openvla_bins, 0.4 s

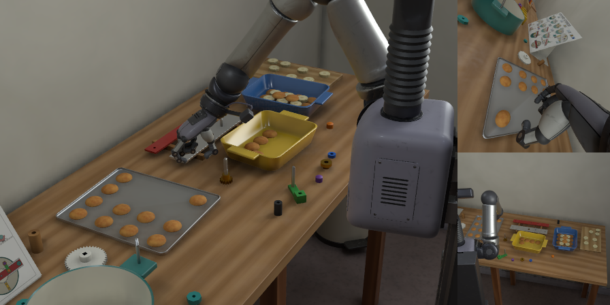R -72 19 1422, 3 87 50, -94 20 -29, 25, tips 13 13 90, 13 64 91, 6 37 62, -8 34 55. Base. Camera 822, -3 -87 -49

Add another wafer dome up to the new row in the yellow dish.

103 172 93 128 115 122 79 128 128 128 128 128 128 128 128 128 128 128 128 128 128 128
